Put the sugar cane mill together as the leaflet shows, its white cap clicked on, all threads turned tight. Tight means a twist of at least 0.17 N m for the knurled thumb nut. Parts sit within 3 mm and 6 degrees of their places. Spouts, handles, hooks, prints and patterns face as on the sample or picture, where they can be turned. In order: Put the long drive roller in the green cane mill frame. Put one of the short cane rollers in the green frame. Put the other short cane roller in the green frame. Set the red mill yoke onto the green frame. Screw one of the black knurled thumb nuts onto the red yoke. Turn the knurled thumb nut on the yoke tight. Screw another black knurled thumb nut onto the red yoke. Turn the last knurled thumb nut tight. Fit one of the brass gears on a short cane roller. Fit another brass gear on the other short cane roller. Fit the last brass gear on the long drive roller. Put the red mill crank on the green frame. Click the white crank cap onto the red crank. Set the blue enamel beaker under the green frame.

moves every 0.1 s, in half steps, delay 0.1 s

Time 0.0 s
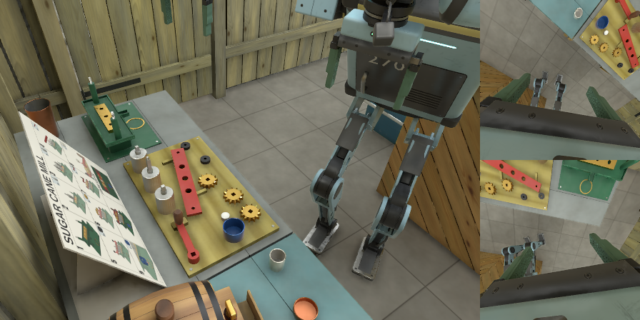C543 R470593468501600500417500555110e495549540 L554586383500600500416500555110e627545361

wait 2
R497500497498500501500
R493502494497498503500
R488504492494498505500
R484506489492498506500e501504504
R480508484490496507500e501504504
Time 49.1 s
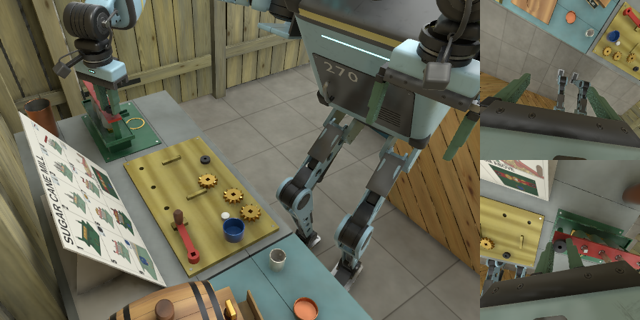C543 R424632435501600500411501546024e453569506 L564586355500600500428500569110e630553323

R500516500
R500508500
hold
hold
R500506500500548500500e500490496
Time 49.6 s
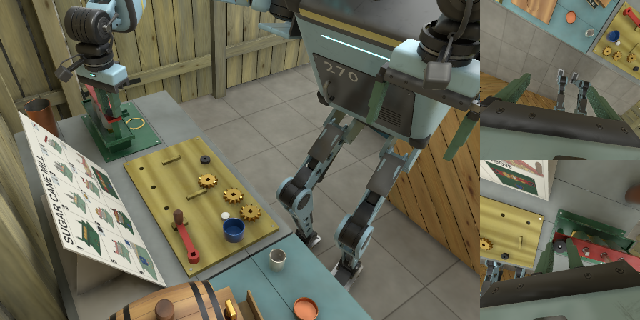C543 R424634435501600501411501546024e453570506 L564586355500600500428500569110e630553323

R498506500500594500500
R498506500500612500500
R498506500500614500500
R498506500500614500500
R498506500500614500500e500496498
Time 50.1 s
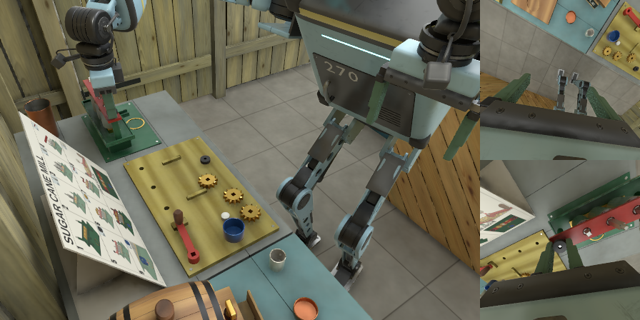C543 R424634435501600500477500597024e453569506 L564586355500600500428500569110e630553323

R498506500500614500500
R498506500500614500500
R498506500500614500500e500496498
R498506500500616500500
R498506500500616500500
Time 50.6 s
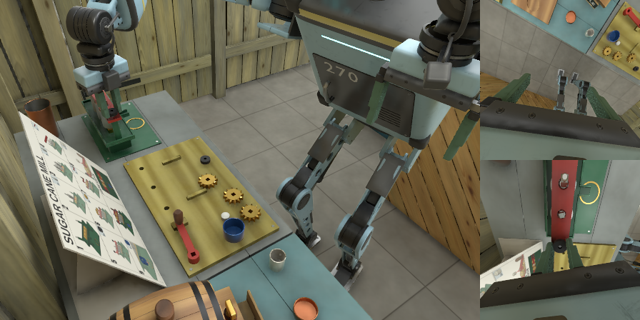C543 R424634435500600500574500567024e453568506 L564586355500600500428500569110e630553323

R498506500500614500500e500496498
R498506500500614500500
R498506500500614500500e500492496
R498506500500614500500
R498506500500614500500
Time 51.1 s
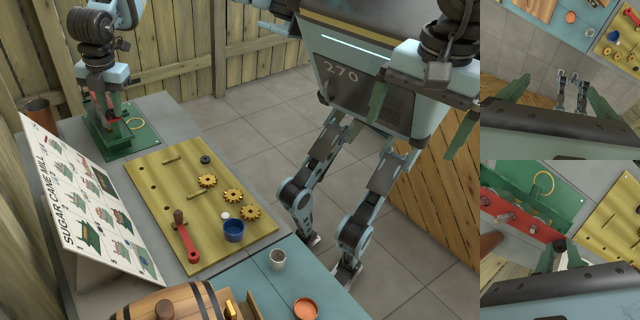C543 R424634435499600501595501468024e453567506 L564586355500600500428500569110e630553323

R498506500500614500500e500496496
R500506500500616500500
R500506500500616500500
R500506500500614500500e500496498
R500506500500614500500
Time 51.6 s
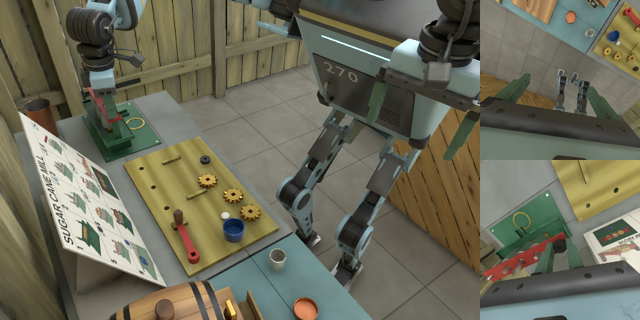C543 R424634435500600502518502402024e453566505 L564586355500600500428500569110e630553323

R500506500500614500500
R500506500500614500500e500494496
R500506500500614500500
R500506500500614500500
R500506500500616500500e500492496
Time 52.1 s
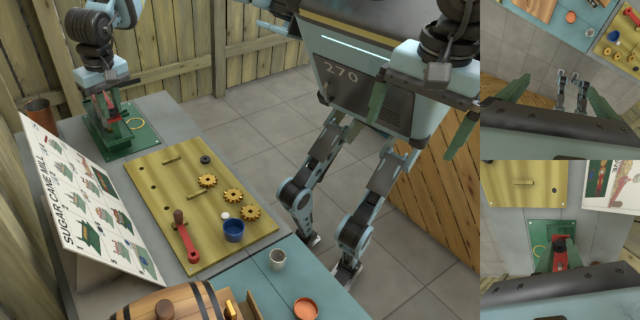C543 R424634435501600502423502436024e453564504 L564586355500600500428500569110e630553323

R500506500500616500500
R500506500500606500500
R500506500500566500500
R500506500500524500500
R500506500500506500500
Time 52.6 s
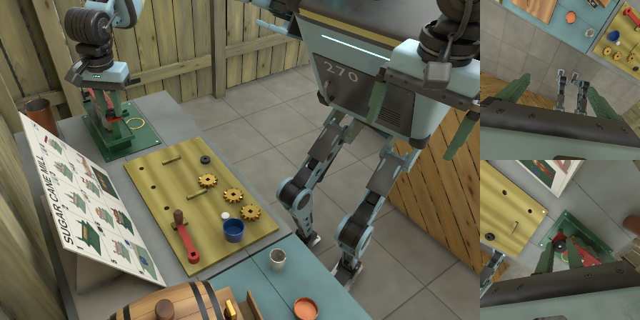C543 R424634435501600501401501513024e454563504 L564586355500600500428500569110e630553323

hold
hold
R500506500500500500510
hold
hold
hold
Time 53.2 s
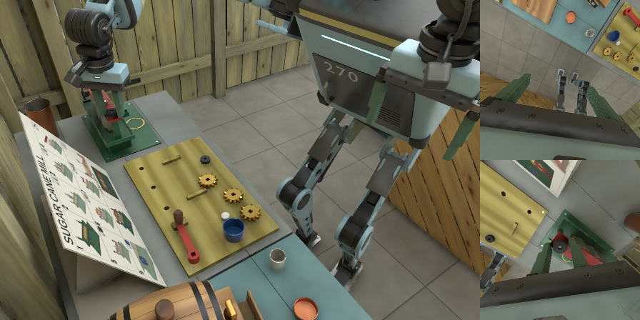C543 R424635435501600501401501514034e454563504 L564586355500600500428500569110e630553323

R500500498500492500500
R500500500500454500500e498516504
R500500500500410500500
R500500502500390500500
R500500500500388500500
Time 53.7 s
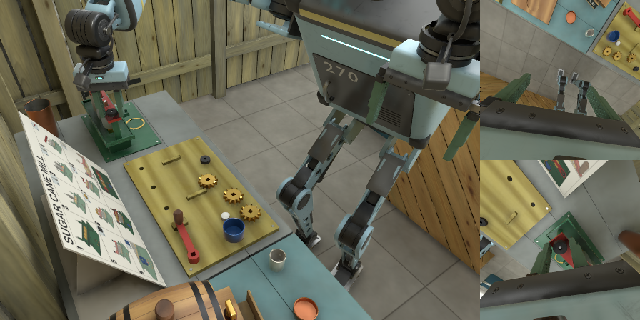C543 R424635435501600501402501480034e453566505 L564586355500600500428500569110e630553323

R500500500500388500500e500500500
R500500500500388500500
R500498500500386500500
R500500502500386500500e500504502
R500500500500386500500
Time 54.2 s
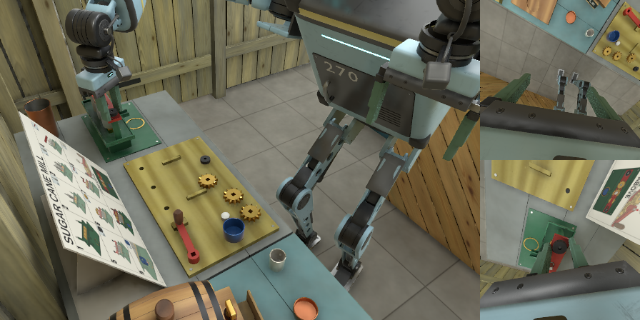C543 R424635435500600502470502405034e453567505 L564586355500600500428500569110e630553323

R500500500500388500500
R500500500500388500500e500498500
R500500500500386500500
R500500500500388500500
R500500500500388498500
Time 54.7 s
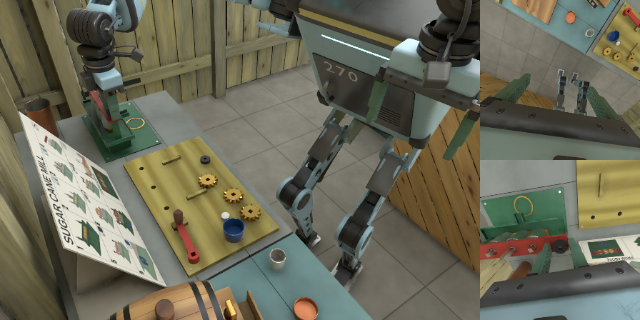C543 R424635435499600502569502428034e453567505 L564586355500600500428500569110e630553323

R498500500500388498500
R498500500498388500500e500498500
R500500500498386500500
R500498500500386500500
R500500500500388500500
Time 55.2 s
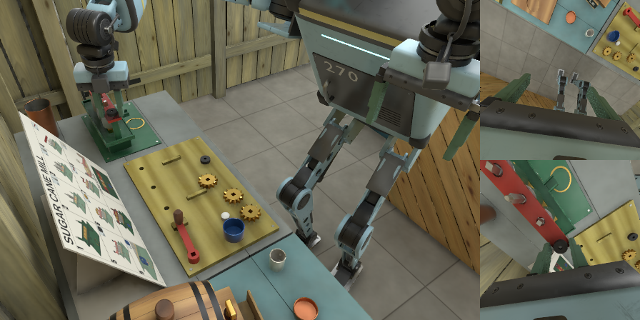C543 R424635435500600500597500525034e453569506 L564586355500600500428500569110e630552323

R500500500500388500500
R500500500500386500500e500498498
R500500500500386500500
R500500500500388500500
R500500500500388500500
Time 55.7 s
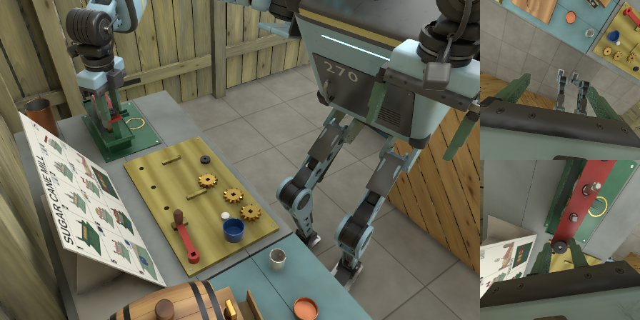C543 R424635435500600500525500597034e453570506 L564586355500600500428500569110e630553323

R500500500500388500500e500498498
R500500500500386500500
R500498500500388500500
R500500500500396500466
R500500500500434500500
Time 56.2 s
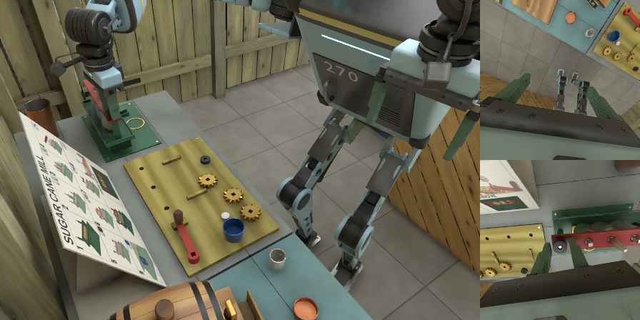C543 R424635435501600501428500569034e453571506 L564586355500600500428500569110e630553323

R500500500500476500500
hold
hold
hold
R500502500500508500500
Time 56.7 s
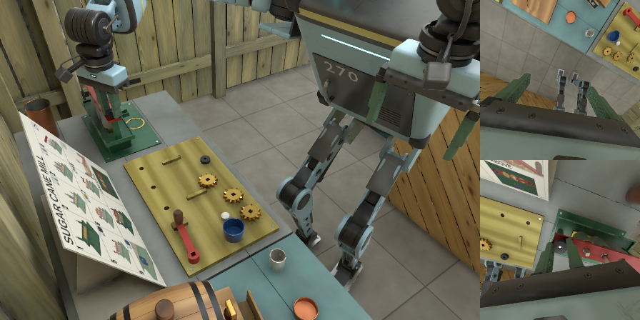C543 R424635435501600501411501546024e453571506 L564586355500600500428500569110e630553323

R500502500500548500500e502492500
R500502500500590500500
R500502500500608500500
R500502500500612500500
R500502500500614500500e500496498
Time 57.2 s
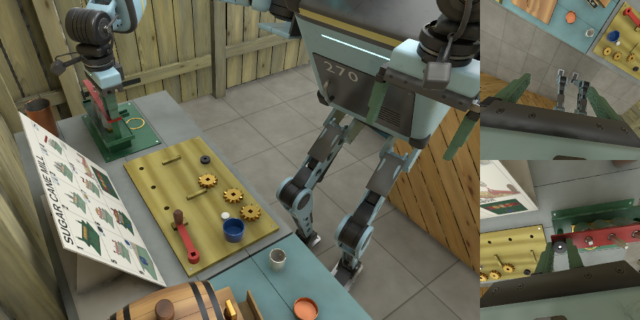C543 R424635435501600500449500586024e453571506 L564586355500600500428500569110e630553323

R500502500500614500500
R500502500500612500500
R500502500500614500500e500496498
R500502500500614500500
R500502500500614500500
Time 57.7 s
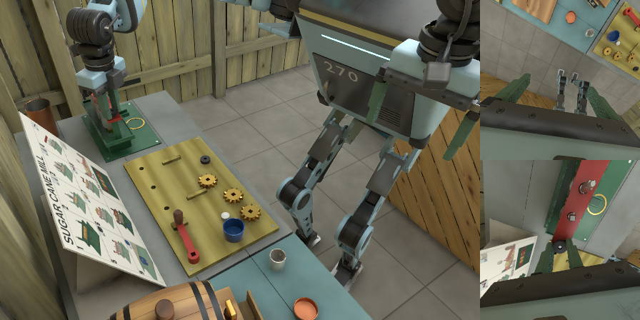C543 R424635435500600500550500586024e453570507 L564586355500600500428500569110e630553323

R498502500500612500500e500492496
R498502500500612500500
R498502500500614500500
R498502500500614500500
R498502500500614500500e500494496
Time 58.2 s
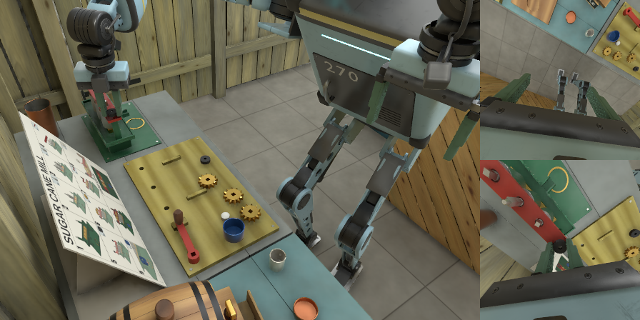C543 R424635435499600501600501498024e453569506 L564586355500600500428500569110e630553323

R498502500500614500500
R498502500500612500500
R498502500500614500500e500492496
R498502500500614500500
R498502500500612500500
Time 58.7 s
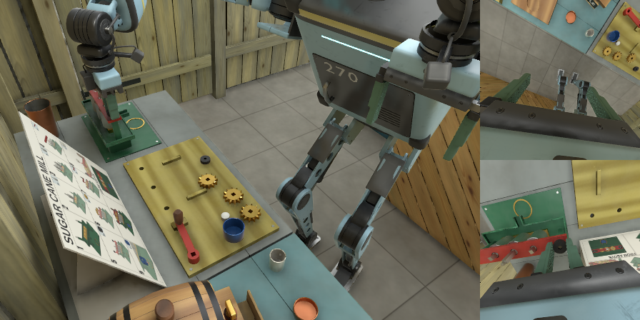C543 R424635435500600502546502411024e453567505 L564586355500600500428500569110e630553323

R498502500500614500500
R498502500500614500500e500492496
R498502500500614500500
R498502500500614500500
R498502500500612500500
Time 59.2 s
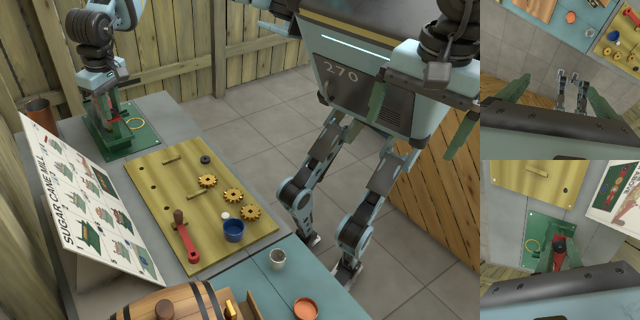C543 R424635435501600502445502417024e453566505 L564586355500600500428500569110e630553323

R500502500500612500500e502494502
R500502500500614500500
R500502500500606500500
R500502500500566500500
R500502500500524500500
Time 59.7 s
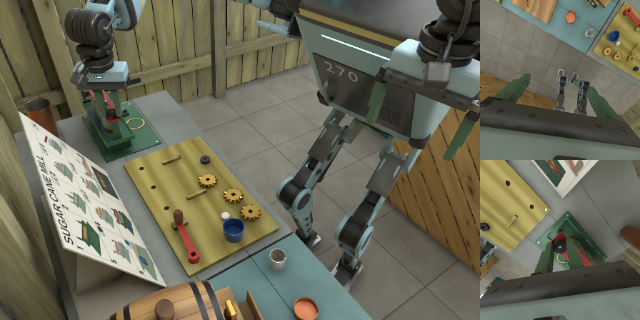C543 R424635435501600501400501506024e453566505 L564586355500600500428500569110e630553323

hold
hold
R500502500500498500510
hold
hold
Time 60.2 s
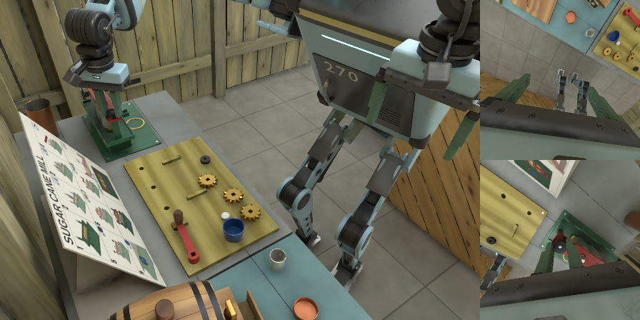C543 R424635435501600501401501516026e453566505 L564586355500600500428500569110e630553323

R500500500
R500500500500492500500
R500500500500452500500
R500500500500410500500e500498498
R500500500500392500500
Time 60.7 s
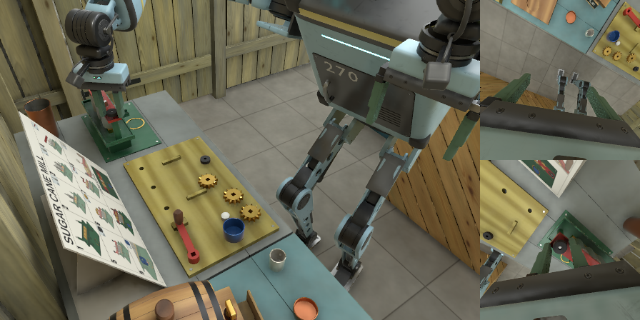C543 R424635435501600501400501501034e453566505 L564586355500600500428500569110e630553323

R500498500500386500500
R500500500500386500500
R500500500500388500500e500500500
R500500500500388500500
R500498500500386500500
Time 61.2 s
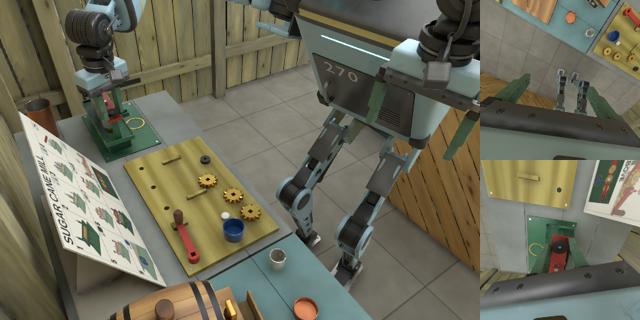C543 R424635435501600502449502414034e453567505 L564586355500600500428500569110e630553323

R500500502500386500500
R500500500500386500500e500500500
R500502500500386500500
R500500500498386500500
R500500500500388500500e500504502
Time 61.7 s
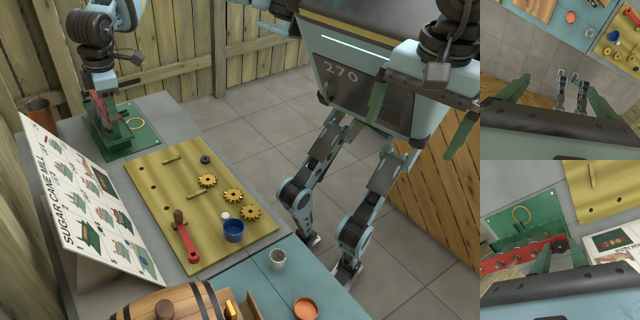C543 R424635435500600502552502414034e453568505 L564586355500600500428500569110e630553323

R498500500500388500500
R498498500500386500500
R500500500500386500500e500500500
R500500500500386500500
R500498500500386500500
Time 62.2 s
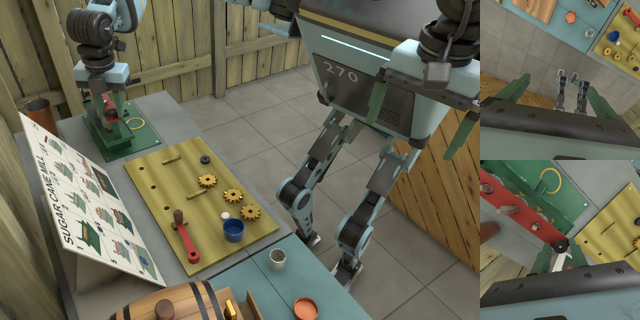C543 R424635435499600501600501503034e453569506 L564586355500600500428500569110e630553323

R500500500500386500500
R500500500500386498500e500502500
R500500500500388498500
R500500500500388500500e500496498
R500502500500386500500
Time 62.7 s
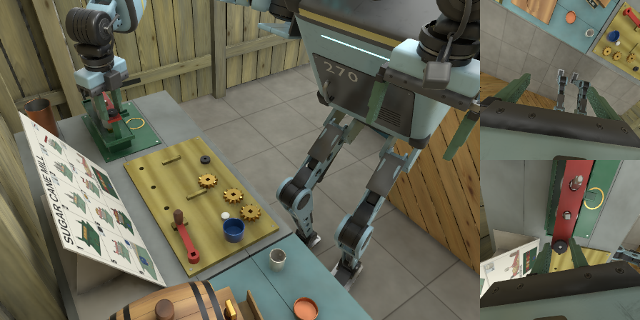C543 R424635435500600500545500589034e453570506 L564586355500600500428500569110e630553323

R500498498500386500500
R500500500500386500500
R500500502500388500500e500502500
R500500502500386500500
R500498498500394500466
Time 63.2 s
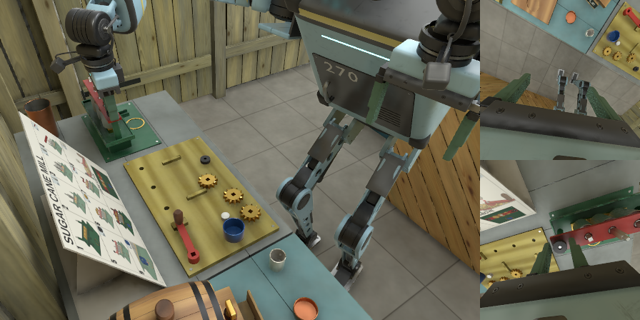C543 R424635435501600501443500582034e453571506 L564586355500600500428500569110e630553323

R500500500500434500500
R500500500
hold
R500500500500508500500
R500500500500548500500e502490500
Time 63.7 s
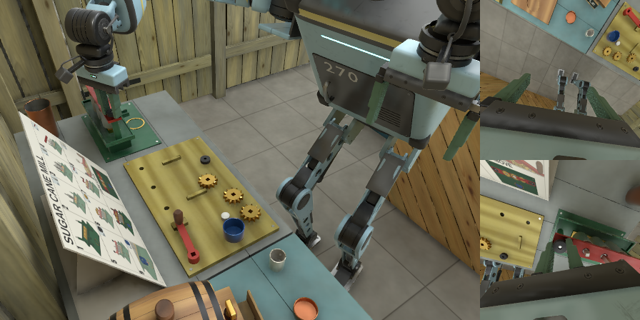C543 R424635435501600501410501544023e453571506 L564586354500600500428500569110e630553323

R500500500500590500500
R500500500500608500500
R500500500500612500500
R500500500500614500500e500496498
R500500500500614500500
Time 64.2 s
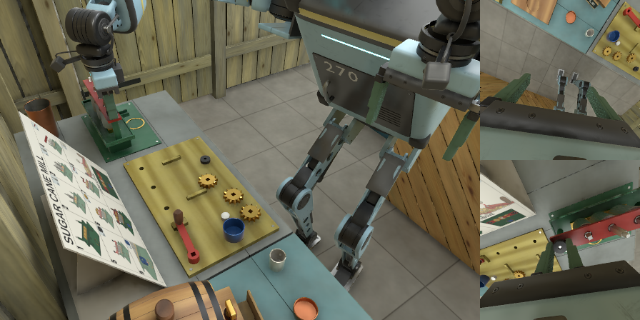C543 R424635435501600500467500594023e453571506 L564586355500600500428500569110e630553323

R500500500500612500500
R500500500500612500500e500496498
R500500500500614500500
R500502500500614500500
R500502500500614500500e500496498
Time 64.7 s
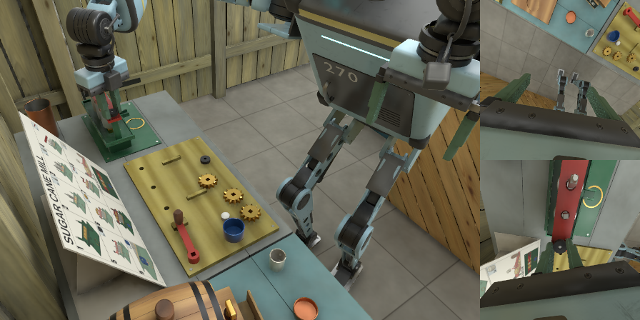C543 R424635435500600500566500575023e453570506 L564586355500600500428500569110e630553323

R498502500500612500500
R498502500500612500500
R498502500500614500500e500496498
R498502500500614500500
R498502500500614500500
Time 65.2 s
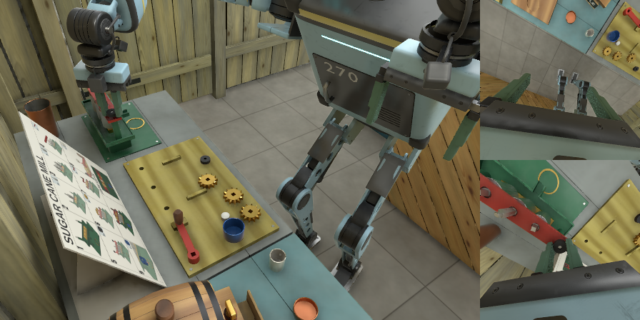C543 R424635435500600501598501478023e453569506 L564586355500600500428500569110e630553323

R498502500500614500500e500492496
R498502500500614500500
R498502500500614500500
R498502500500614500500
R498502500500614500500e500492496
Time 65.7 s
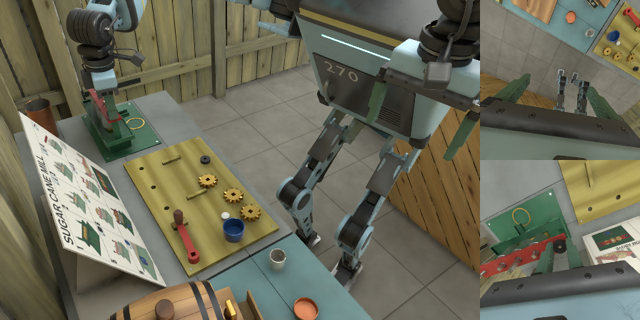C543 R424635435500600502528502404023e453568505 L564586355500600500428500569110e630553323

R498502500500612500500
R498502500500612500500
R498502500500614500500
R498502500500614500500e500492496
R498502500500612500500
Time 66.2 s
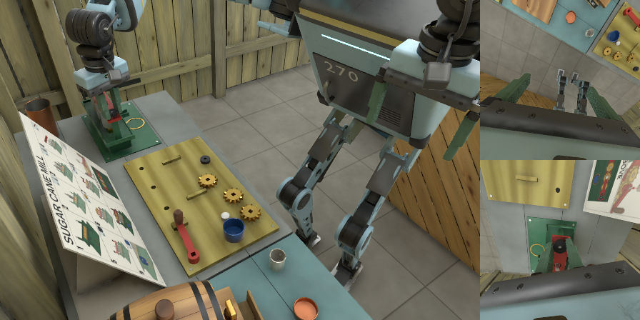C543 R424635435501600502429502429023e453567505 L564586355500600500428500569110e630553323

R500502500500612500500
R500502500500606500500
R500502500500566500500
R500502500500524500500
hold
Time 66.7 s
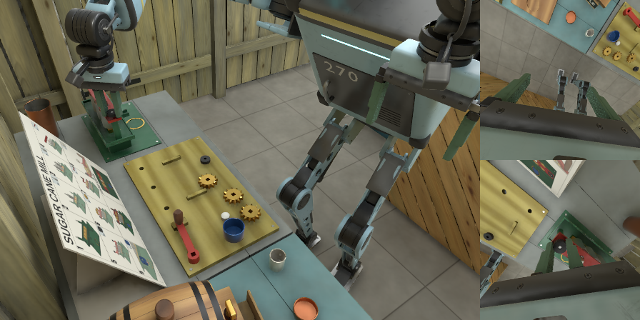C543 R424635435501600501401501513023e453566505 L564586355500600500428500569110e630553323

hold
R500502500500500500510
hold
hold
hold
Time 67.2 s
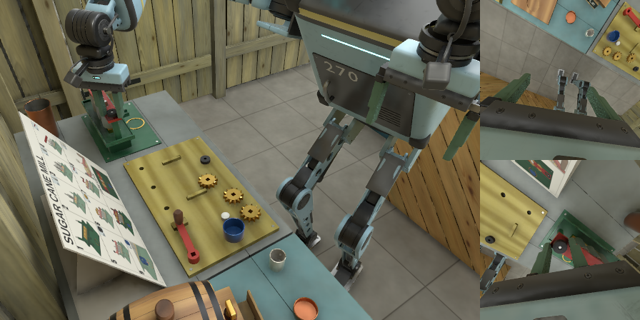C543 R424635435501600501401501515033e453566505 L564586355500600500428500569110e630553323

R500500500500492500500
R500500500500450500500e500496498
R500498500500408500500
R500498500500388500500
R500500502500384500500
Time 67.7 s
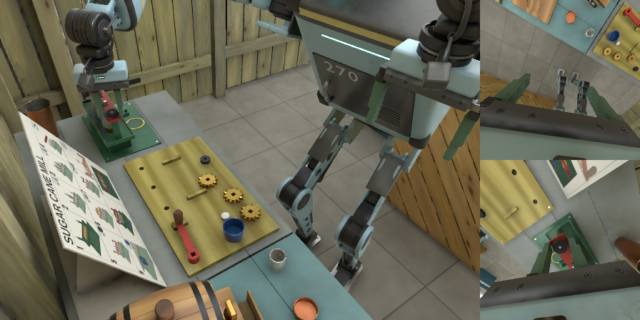C543 R424635435501600501405501469033e453566505 L564586355500600500428500569110e630552323

R500500500500384500500e500502500
R500500500500384500500
R500498500500384500500
R500500500500386500500e500500500
R500500500500384500500
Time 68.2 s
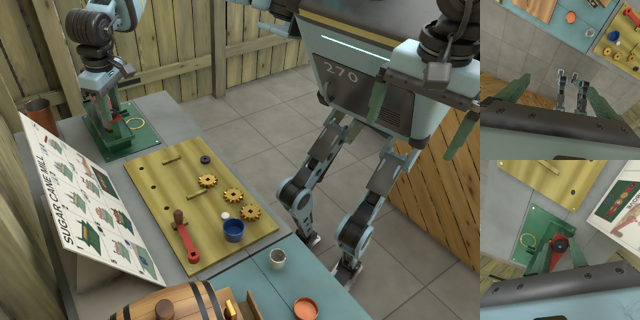C543 R424635435500600502484502401033e453568505 L564586355500600500428500569110e630553323

R500498500500384500500
R500500502500384500500
R498500500500392500466e500500500
R498500500500432500500
hold
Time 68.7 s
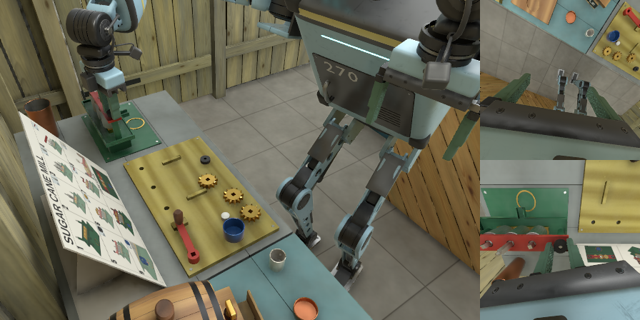C543 R424635435500600502576501435024e453568506 L564586355500600500428500569110e630553323

R500500500500496500500
R500500500500508500500
R500500500500548500500
R500500500500592500500
R500500500500612500500e500492496
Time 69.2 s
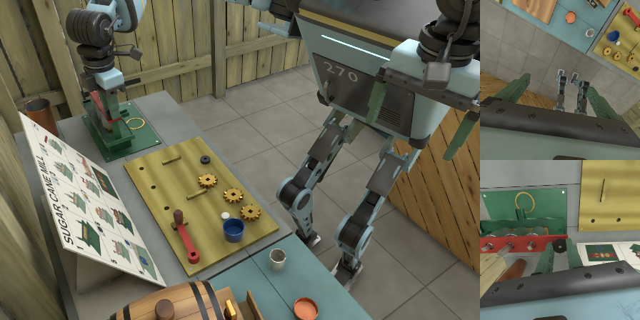C543 R424635435500600502561501421024e453568505 L564586355500600500428500569110e630553323

R500500500500616500500
R500500500500616500500
R500498500500608500500
R500498500500568500500
R500498500500524500500
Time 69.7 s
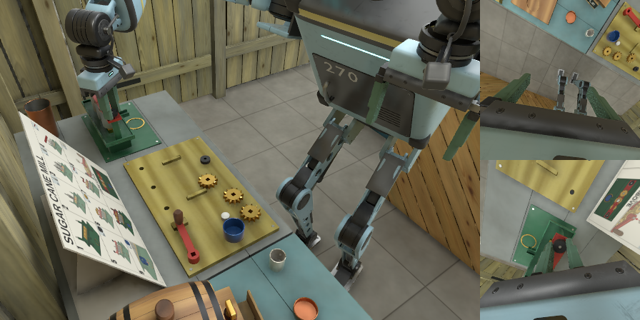C543 R424635435501600502464502407024e453567505 L564586355500600500428500569110e630553323

hold
hold
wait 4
R500496500500548500500e500490496
R500496500500598500500
R500496500500614500500
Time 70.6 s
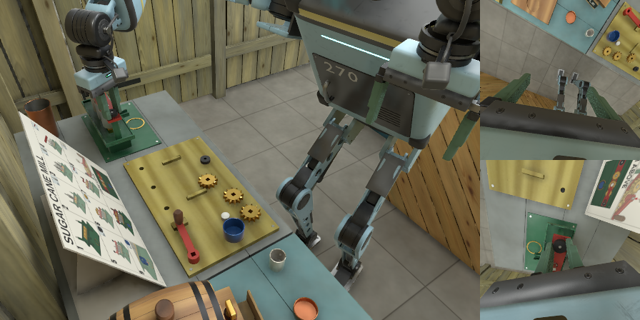C543 R424635435501600501439502421024e453567505 L564586355500600500428500569110e630553323

R500496500502614500500
R500496500502616500500e500492496
R500496498500608500500
R500496498500568500500
R500496500500524500500
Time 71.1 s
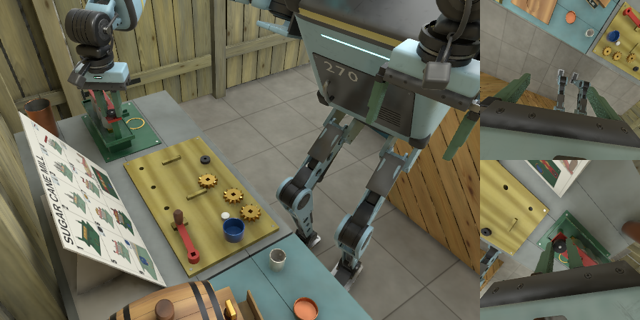C543 R424635435501600501401501510024e453566505 L564586355500600500428500569110e630553323

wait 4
R500494498
hold
hold
R500494498500500500510
hold
hold
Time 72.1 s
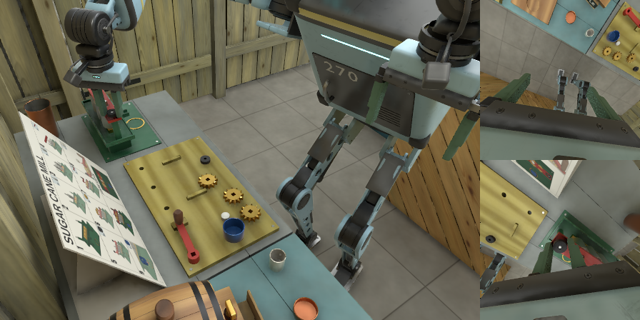C543 R424634435501600500401501514034e453566505 L564586355500600500428500569110e630553323

hold
R500502502500474500500
R500502502500428500500e500500500
R500502502500396500500
R500500500500386500500
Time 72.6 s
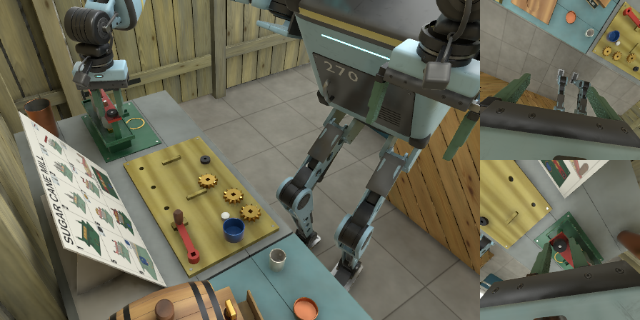C543 R424634435501600501402501479034e453566505 L564586355500600500428500569110e630552323

R500500500500384500500e500502500
R500500500500384500500
R502500500500384500500
R502500502500386500500
R500500502500384500500e500500500
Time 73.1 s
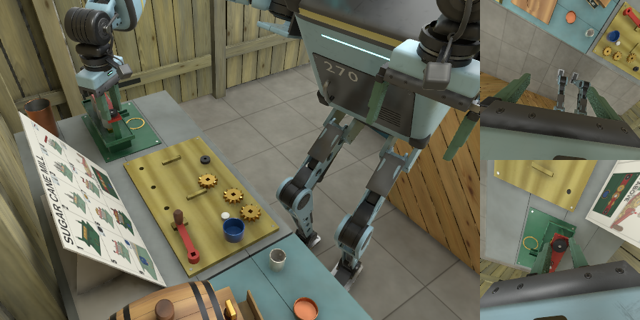C543 R424634435501600502473502404034e453567505 L564586355500600500428500569110e630553323

R498500500500384500500
R498498498500384500500
R500498500498384500500e500502502
R500500502498384500500
R500500500500386500500
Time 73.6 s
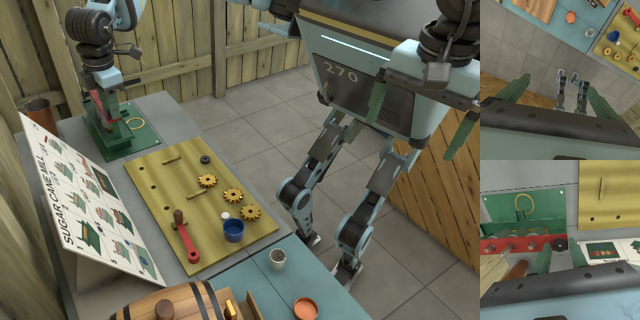C543 R424634435500600501573501432034e453568505 L564586355500600500428500569110e630553323

R500500500500384500500
R500500500500384500500e500500500
R500500500500384500500
R500498500498384500500
R500500500500410500466
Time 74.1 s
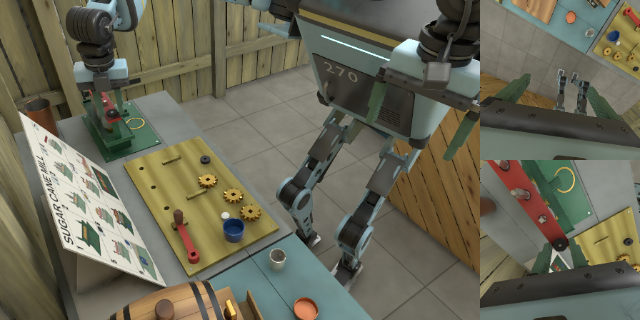C543 R424634435500600501594500533034e453569506 L564586355500600500428500569110e630553323

R500500500500456500500
hold
hold
R500500500500528500500e500490496
R500500500500574500500
